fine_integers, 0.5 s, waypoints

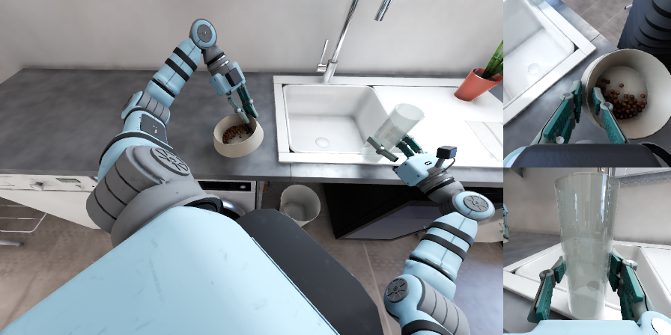R 592 46 998, 41 91 -6, 91 -41 0, 63. L 368 387 1001, 14 -56 -82, -99 -8 -11, 18. Camera 69 52 1375, 38 40 -83, 73 -68 0
59218,4585,99792,-15644,-10082,-14774,6273,36775,38663,100070,19708,-18755,7323,1805

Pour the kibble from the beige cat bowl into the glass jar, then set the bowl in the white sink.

59193,4541,99843,-15628,-10076,-14785,5300,43388,32065,105173,19458,-17619,10082,0
